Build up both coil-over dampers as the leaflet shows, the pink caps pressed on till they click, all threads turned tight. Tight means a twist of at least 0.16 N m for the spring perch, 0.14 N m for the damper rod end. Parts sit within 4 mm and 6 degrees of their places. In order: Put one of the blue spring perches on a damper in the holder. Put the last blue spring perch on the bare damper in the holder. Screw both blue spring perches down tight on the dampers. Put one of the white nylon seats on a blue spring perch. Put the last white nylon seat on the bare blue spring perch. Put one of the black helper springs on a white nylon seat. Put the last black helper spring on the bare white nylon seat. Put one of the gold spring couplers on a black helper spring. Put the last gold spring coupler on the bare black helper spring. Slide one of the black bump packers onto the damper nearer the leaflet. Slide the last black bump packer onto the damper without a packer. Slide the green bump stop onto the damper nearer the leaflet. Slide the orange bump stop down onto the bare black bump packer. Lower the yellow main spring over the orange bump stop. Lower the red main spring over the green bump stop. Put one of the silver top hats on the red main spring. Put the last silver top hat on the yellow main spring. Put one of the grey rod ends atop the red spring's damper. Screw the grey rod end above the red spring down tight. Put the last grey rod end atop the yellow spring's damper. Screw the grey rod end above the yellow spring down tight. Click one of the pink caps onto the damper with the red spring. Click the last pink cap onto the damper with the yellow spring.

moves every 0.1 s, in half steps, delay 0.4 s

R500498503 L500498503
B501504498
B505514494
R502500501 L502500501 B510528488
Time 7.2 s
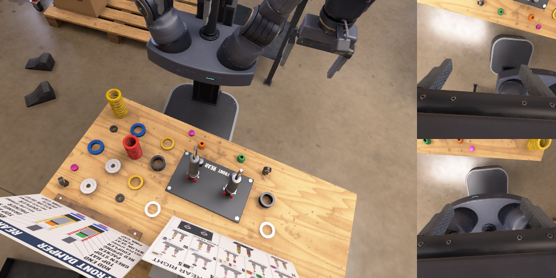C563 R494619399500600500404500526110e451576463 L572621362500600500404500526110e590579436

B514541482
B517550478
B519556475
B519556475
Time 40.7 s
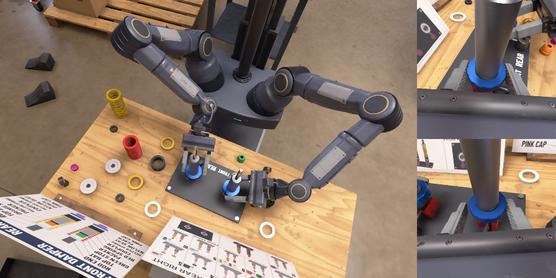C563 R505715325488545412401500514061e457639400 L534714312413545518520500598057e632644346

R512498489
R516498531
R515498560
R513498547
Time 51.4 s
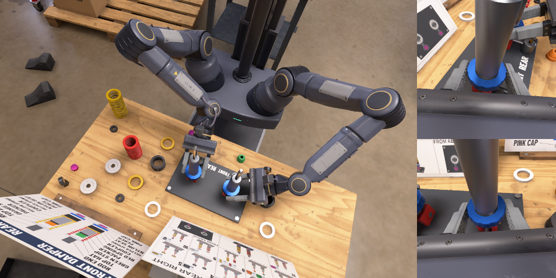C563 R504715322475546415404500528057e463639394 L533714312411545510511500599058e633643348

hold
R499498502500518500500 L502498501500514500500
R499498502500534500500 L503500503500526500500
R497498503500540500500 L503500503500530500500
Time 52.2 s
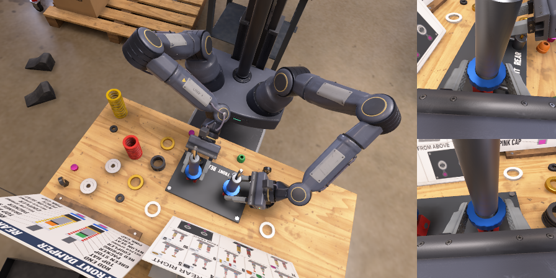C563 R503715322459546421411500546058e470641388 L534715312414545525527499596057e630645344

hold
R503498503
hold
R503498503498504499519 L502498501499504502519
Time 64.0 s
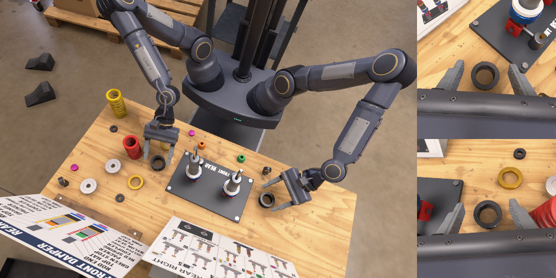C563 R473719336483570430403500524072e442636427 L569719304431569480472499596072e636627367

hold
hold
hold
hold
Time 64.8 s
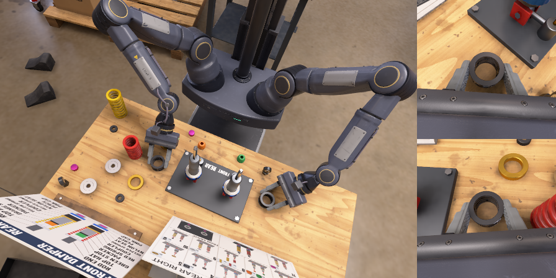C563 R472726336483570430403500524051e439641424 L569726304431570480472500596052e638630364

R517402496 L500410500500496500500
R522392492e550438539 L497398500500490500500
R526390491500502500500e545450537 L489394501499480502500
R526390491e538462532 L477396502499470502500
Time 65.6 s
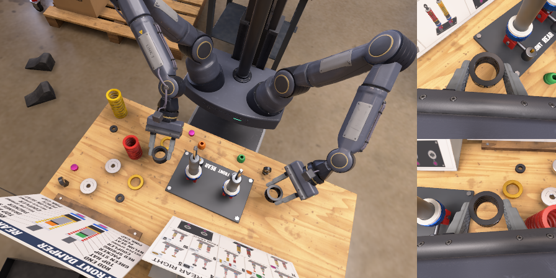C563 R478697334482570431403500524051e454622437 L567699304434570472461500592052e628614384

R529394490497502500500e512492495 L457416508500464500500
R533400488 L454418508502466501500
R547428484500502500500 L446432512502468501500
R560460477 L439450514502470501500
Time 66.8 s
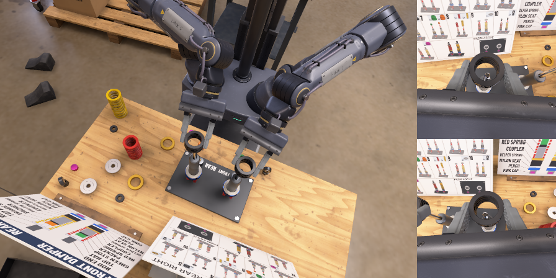C563 R505656323481570431404500527051e465618423 L536662310462569439415500553052e623610389

hold
L502500501
hold
hold
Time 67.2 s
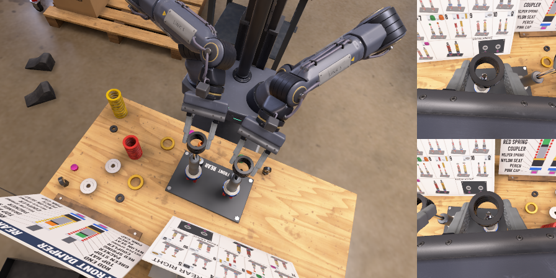C563 R505656323481570431404500527051e465618423 L536662310462569439415500553052e623610389

hold
R500526503e492508494 L500528503
R497554503e489510491 L502560504
R496576502e489512488 L500582503
R500586503e490512484 L500588503
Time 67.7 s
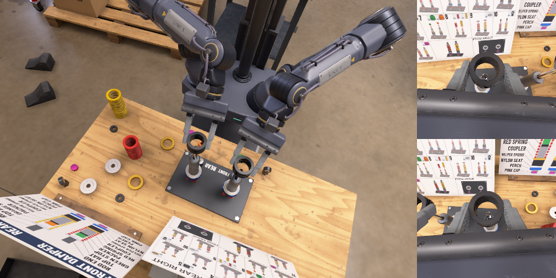C563 R505656323481570431404500527051e465618423 L536662310462569439415500553052e623610389

R502580504e493512481 L500576503
R500564503e494512482 L500564503
R500562503e494514479 L502574504501498498500
R499568502e495516475 L502588501
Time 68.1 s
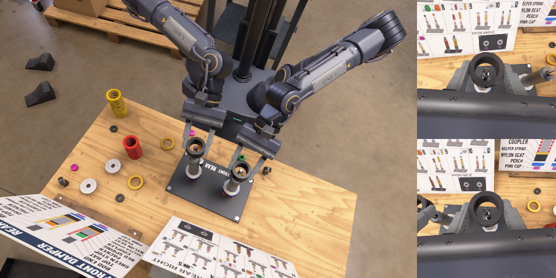C563 R504669323481570431404500527051e462621420 L536676310462569439415500553052e622612383

R499584502e495522465 L500588503500500500500
R500592503e493528458 L500572503
R502582504e495530459 L500542503
R500564503e497526466 L502518501500500500519
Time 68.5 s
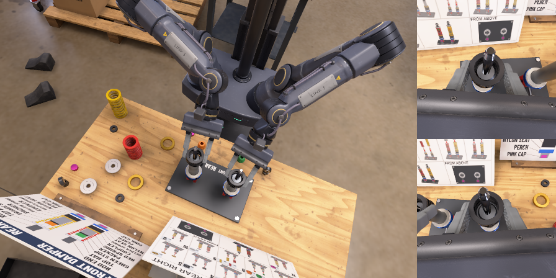C563 R505682323481570431404500527051e462623417 L536690310462570439415500552052e620613378

R500534503e498516480
R500516503500500500520 L503498503
hold
R500500503 L502494504
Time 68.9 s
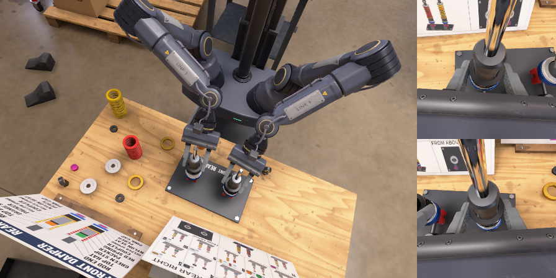C563 R504701323481570431404500527051e460628409 L536705310462570439415500553052e617618367

L507482514
R500494503 L515466528
R503482515 L525442536500506500500
R507472529 L527424536500510500500
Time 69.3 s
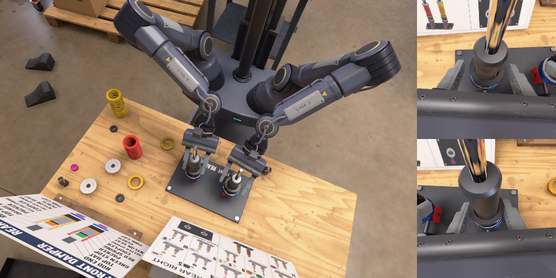C563 R505706323481569431404500527051e460630407 L536706310462570439415500553071e617618367

R504462539499504502500 L521418525500514500500
R498458546500508500500 L511426509500516500500
R496456549500508500500 L506430499500516500503
R485456553500512500500 L507428498500516500500
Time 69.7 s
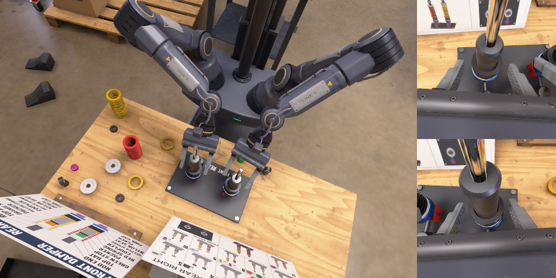C563 R505704325481570431404500527071e460628410 L540697316461570440416500555071e622611385

R470456558500516500500 L507422495500520500500
R457458558500518500500 L508414491500522500500
R435476537500522500500e502482564 L510408488500524500500
R415496515500526500503e492496538 L515404482499524502500
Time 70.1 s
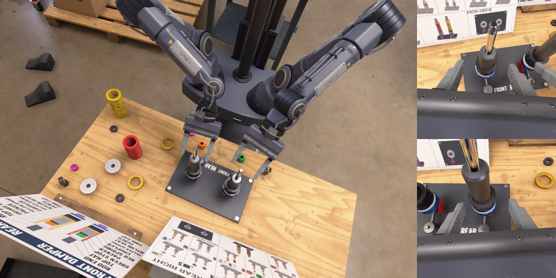C563 R505695335477569432405500531071e462621421 L543681317455570445422500563071e623609399

R408522486500528500500 L523432472499520502500
R417540462500528500500 L528466469500514500500
R424552447500530500500 L520488475500508500500
R430556444502530501500
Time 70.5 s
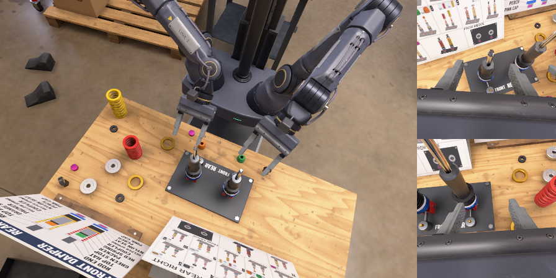C563 R493689345467569436411500546071e463616435 L545662315446570453434500575074e623608404

R430556444500528500500
R431558445499526502500
R434560448499524502500e482558431
R439562452499522502500e483560436
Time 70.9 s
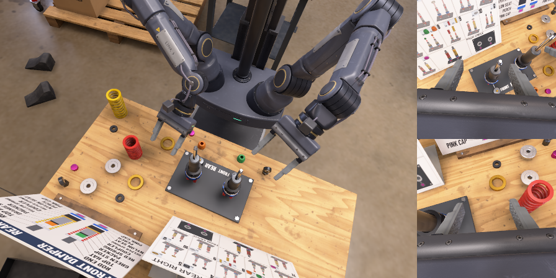C563 R475698336455570444423500563074e458623422 L549655309442569458441499581074e623608401

R447556461499516502500
R460546470499508502500
R477526484
hold
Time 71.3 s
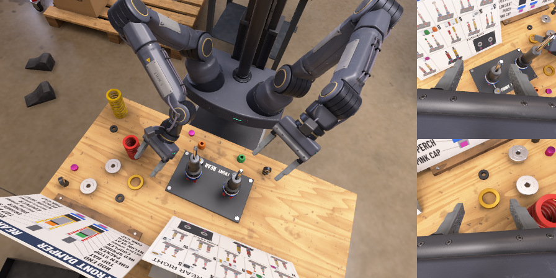C563 R460711324445570455436500577074e454635407 L549655309442569457441500580074e623608402

hold
hold
hold
hold
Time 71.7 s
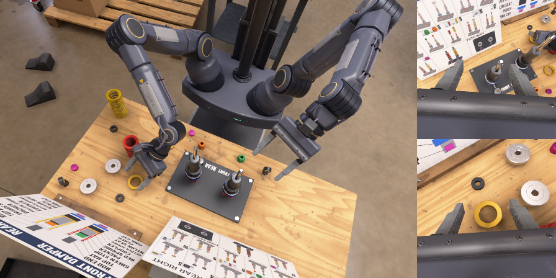C563 R453719319442569457441499580074e453640403 L549655309442569457441500580074e623608402

R502498501
R502496501
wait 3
R500514500
R500532503
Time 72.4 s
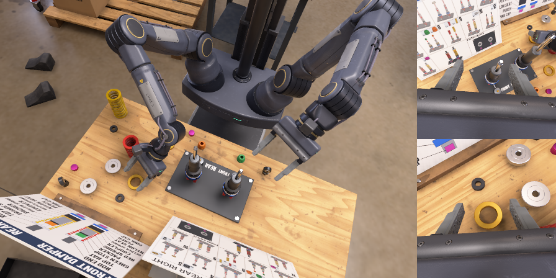C563 R453719319442569457440499580074e453640403 L549655309442569457441500580074e623608402

R500540503
R500534503498500499470
R500522503
R500508503
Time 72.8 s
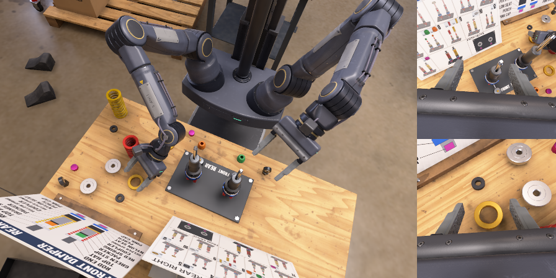C563 R453721319442569457440499580074e453641403 L549655309442569457441500580074e623608402

hold
R500500500
hold
hold
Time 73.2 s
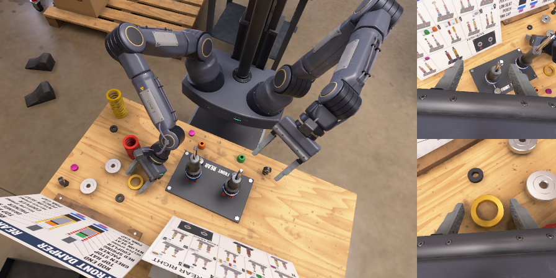C563 R453727319442569457440500580074e452644400 L549655309442569457441500580074e623608402

R500492503
R500478503
R502450501
R502422501e505468528
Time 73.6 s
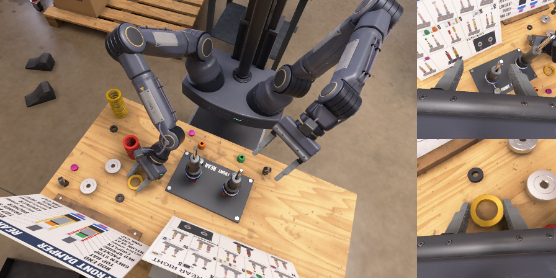C563 R453727319442569457440500580054e452644400 L549655309442569457441500580074e623608402

R504402501500496500500e505460538
R509392502502490501500e508454546
R524388502500484500500e513452547
R541396503500480500500
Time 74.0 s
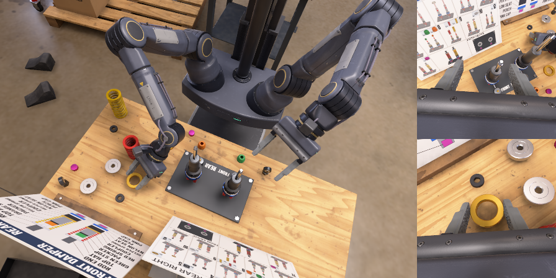C563 R453720319442569457440500580054e452641402 L549655309442569457441500580074e623608402

R556402505500476500500
R567406507500474500500
R573410506500472500500
R573410506500472500500e514478527
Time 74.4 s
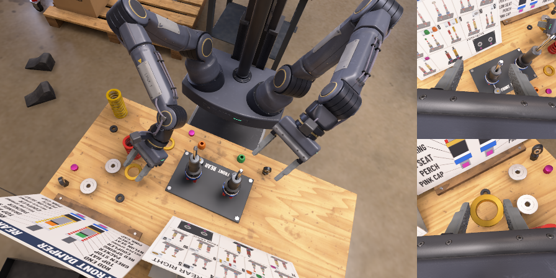C563 R458695319447569451432500573054e455629414 L549655309442569457441500580074e623608402

R573410506500472500500e512484523
R575410507500472500500e513484519
R579412508500472500500e515484513
R579418508500474500500e516488503
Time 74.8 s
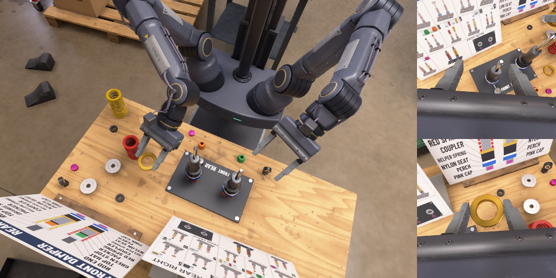C563 R471678320457570443420500560054e459623420 L549655309442569457441500580074e623608402

R586432509500476500500e518492494
R588454510500478500500e519496487
R565500510498484499500e507500488
R537538505498488499500
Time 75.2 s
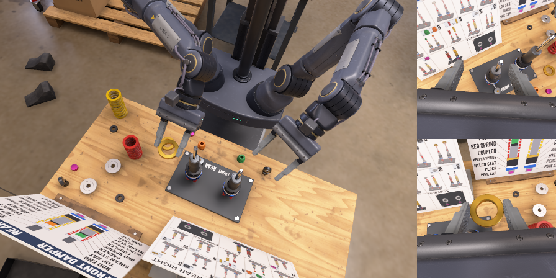C563 R490657322471570434408500540054e463619424 L549655309442569457441500580074e623608402

R516536503
hold
hold
hold
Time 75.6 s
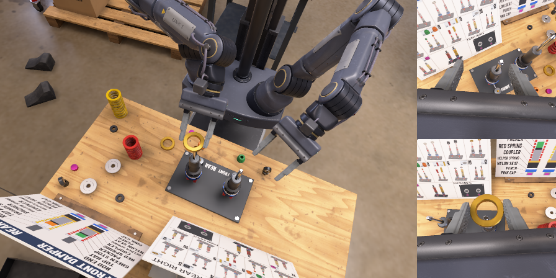C563 R504654323479570431404500529054e465619423 L549655309442569457441500580074e623608402

hold
R499528504
R498560506
R499584504
R500592503e489516478
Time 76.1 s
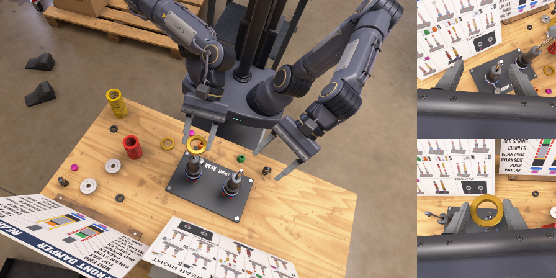C563 R505657323481570431404500527054e464619422 L549655309442569457441500580074e623608402

R502582504e489518475
R499566504
R500566503
R500578503
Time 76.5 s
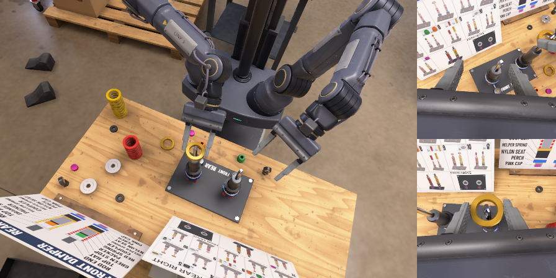C563 R505671323480569431404500527054e463620422 L549655309442569457441500580074e623608402

R500580503
R500568503
R500540503e494518476
R500516503500500500520
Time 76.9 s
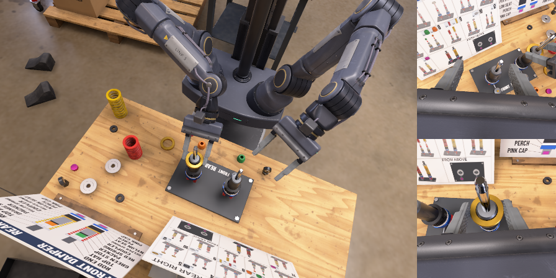C563 R505687324481569431404500527054e462623417 L549655309442569457441500580074e623608402

hold
R500498503
hold
R500494503
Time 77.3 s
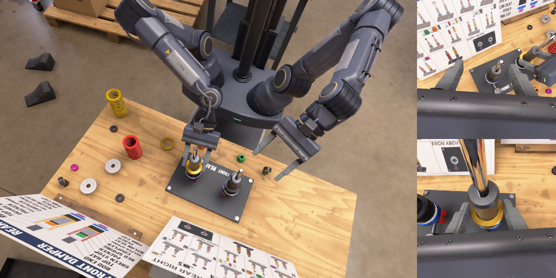C563 R505699324481569431404500527054e461627410 L549655309442569457441500580074e623608402

R504482517
R505468535 L496498505
R489460561500502500500 L476496519
R466464576502506501500 L451498537500498500500
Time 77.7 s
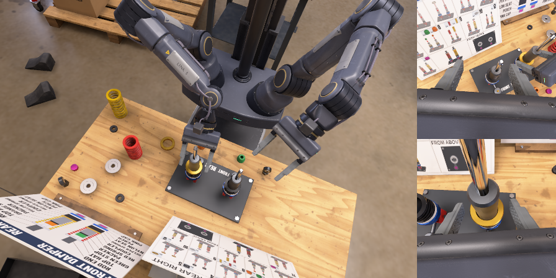C563 R505699324481570431404500527074e461627410 L549655309442569457441500580074e623608402

R435486568502510501500 L429510550498496499500
R412512546501510498500 L417526559500496500500
R402532512501510498500e480504543 L417542559500496500500
R402538483503512500474 L421554557500494500500
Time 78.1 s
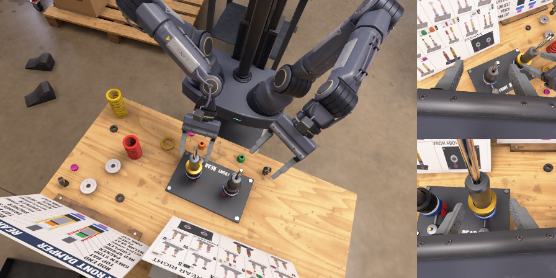C563 R502692335479570431404500529074e461620424 L544655313442569457440499580074e623608402

R410542461503514500500 L425562552500494500500
R414540447500514500500 L425564552500494500500
R421540439500512500500 L428566552500494500500
R423538433500512500500 L428568552502494501500
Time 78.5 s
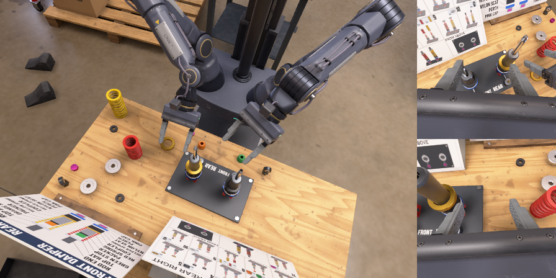C563 R482697339474570434407500536074e457620434 L527664325444570455437500578074e623609395

R426536433500512500500e468554445 L431566549502494501500
R427538431500512500500 L433568549500494500500
R427538429500512500500 L432568550499494502500
R430536431500510500500 L429568550499494502500
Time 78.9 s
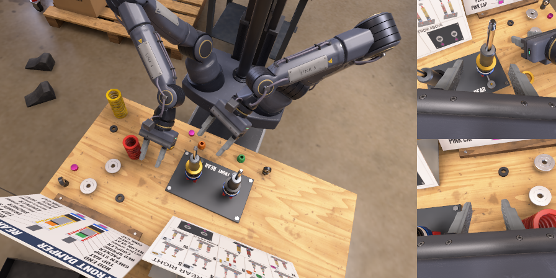C563 R466705328469571437410500544048e452626427 L513676334446570453435500576074e618611383

R441532440500508500500 L428568552500494500500
R453526453500508500500 L429570550500494500500
R476514475 L438572547499494502500
L444576542
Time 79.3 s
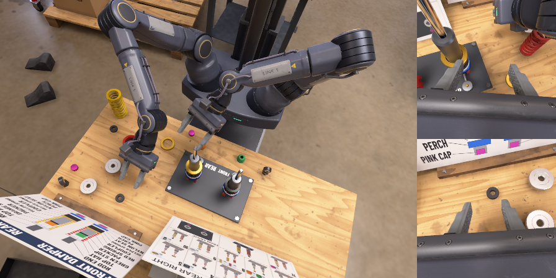C563 R448715311463572441415500553048e445640412 L496693346448570451431500573074e594614369

R503496500 L462576530502498501500
L483564514502498501500e443540484
L496536505
L500512503
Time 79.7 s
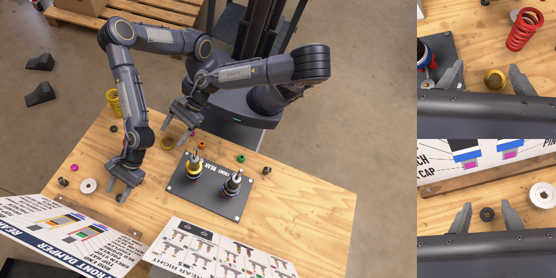C563 R441719304461572443417500556048e445645407 L483707355450569448428501570074e575619365

hold
hold
L503498500
hold
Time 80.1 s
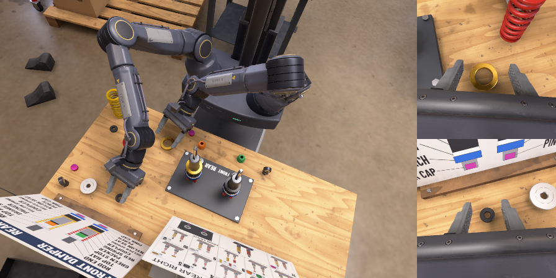C563 R441719304461572442417500556048e445645407 L478719358450570448428500569074e561627362

R503498500 L503498500
L504498498
R504498501
hold
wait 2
